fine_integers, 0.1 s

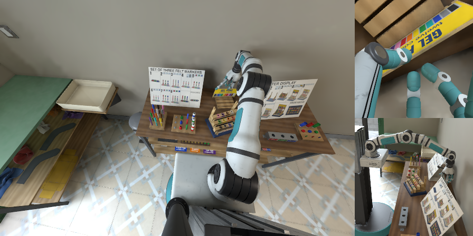R 772 -144 137, 0 0 -100, 99 14 0, 20, tips 0 -18 147, 109 -35 133, 10 14 146, -11 14 147, -113 -36 129. Base. Camera 11 193 844, 51 5 -86, 10 -99 0
77213,-14385,13677,-20566,-23730,-21,1952,0,-1784,14657,10924,-3523,13256,1036,1430,14641,-1068,1421,14675,-11257,-3647,12949,0,0,0

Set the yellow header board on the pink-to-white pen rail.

77241,-14473,11872,-20564,-23726,-21,1957,0,-1794,14658,11284,-3633,12889,1048,1434,14638,-1080,1425,14673,-11221,-3625,12953,1,4,-1
